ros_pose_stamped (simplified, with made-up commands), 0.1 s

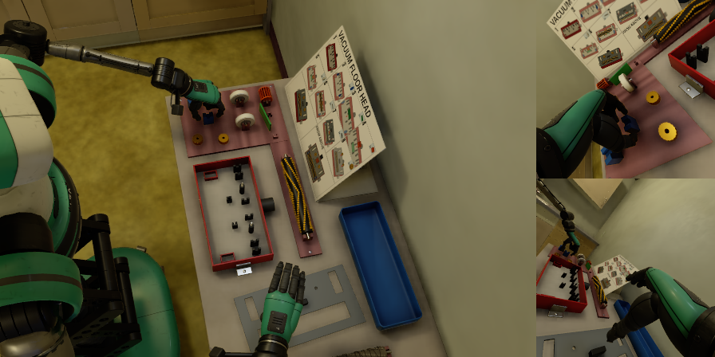R 481 -224 950, 32 56 -77, 36 67 64, 96, tips 15 -12 123, 21 106 124, 4 106 125, -13 107 122, -28 104 102. L 457 361 802, 1 -1 -100, -100 5 -1, 26, tips 15 -19 124, 15 -76 126, 6 -43 74, -10 -40 66, -21 -39 60. Base. Camera 295 -560 2171, 17 44 -88, 96 -27 5
right_pose: {position: {x: 0.4807, y: -0.2241, z: 0.9498}, orientation: {x: 0.232, y: 0.911, z: 0.330, w: 0.090}}
right_gripper: {position: 0.0960}
right_thumb: {thumb_x: 0.0150, thumb_y: -0.0121, thumb_z: 0.1231}
right_index: {index_x: 0.0211, index_y: 0.1057, index_z: 0.1242}
right_middle: {middle_x: 0.0040, middle_y: 0.1064, middle_z: 0.1253}
right_ring: {ring_x: -0.0125, ring_y: 0.1067, ring_z: 0.1216}
right_little: {little_x: -0.0281, little_y: 0.1044, little_z: 0.1022}
left_pose: {position: {x: 0.4568, y: 0.3615, z: 0.8017}, orientation: {x: 0.690, y: -0.724, z: 0.007, w: 0.001}}
left_gripper: {position: 0.0257}
left_thumb: {thumb_x: 0.0149, thumb_y: -0.0187, thumb_z: 0.1243}
left_index: {index_x: 0.0151, index_y: -0.0757, index_z: 0.1259}
left_middle: {middle_x: 0.0061, middle_y: -0.0432, middle_z: 0.0740}
left_ring: {ring_x: -0.0098, ring_y: -0.0403, ring_z: 0.0657}
left_little: {little_x: -0.0212, little_y: -0.0389, little_z: 0.0597}
base: {forward: 0.0000, left: 0.0000, turn_left: 0.000}

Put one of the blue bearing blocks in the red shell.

right_pose: {position: {x: 0.4807, y: -0.2242, z: 0.9499}, orientation: {x: 0.232, y: 0.911, z: 0.330, w: 0.090}}
right_thumb: {thumb_x: 0.0149, thumb_y: -0.0120, thumb_z: 0.1231}
right_index: {index_x: 0.0211, index_y: 0.1056, index_z: 0.1243}
right_ring: {ring_x: -0.0126, ring_y: 0.1067, ring_z: 0.1216}
right_little: {little_x: -0.0281, little_y: 0.1043, little_z: 0.1022}
left_pose: {position: {x: 0.4566, y: 0.3614, z: 0.8015}, orientation: {x: 0.690, y: -0.724, z: 0.006, w: 0.000}}
left_gripper: {position: 0.0182}
left_thumb: {thumb_x: 0.0149, thumb_y: -0.0237, thumb_z: 0.1243}
left_index: {index_x: 0.0151, index_y: -0.0687, index_z: 0.1249}
left_middle: {middle_x: 0.0060, middle_y: -0.0434, middle_z: 0.0736}
left_ring: {ring_x: -0.0099, ring_y: -0.0409, ring_z: 0.0649}
left_little: {little_x: -0.0209, little_y: -0.0388, little_z: 0.0597}
base: {forward: 0.0000, left: -0.0001, turn_left: 0.000}
